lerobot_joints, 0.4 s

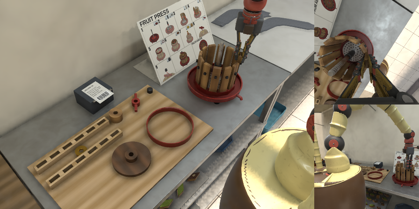R joints 35 21 34 84 0 41 -163, 514 -339 192, -1 1 -100, -79 -61 0, 11. Torso joints 343. Base. Camera -13 509 884, 54 -43 -72, -61 -79 1
{"j1.pos": 35.2, "j2.pos": 20.8, "j3.pos": 33.9, "j4.pos": 84.5, "j5.pos": 0.2, "j6.pos": 41.1, "j7.pos": -162.9, "grip.pos": 8, "t1.pos": 342.9, "forward.pos": 0.0, "left.pos": 0.0, "turn_left.pos": 0.0}

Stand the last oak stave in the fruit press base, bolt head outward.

{"j1.pos": 35.2, "j2.pos": 21.6, "j3.pos": 34.3, "j4.pos": 84.3, "j5.pos": 0.2, "j6.pos": 40.0, "j7.pos": -163.0, "grip.pos": 6, "t1.pos": 342.9, "forward.pos": 0.0, "left.pos": 0.1, "turn_left.pos": 0.0}
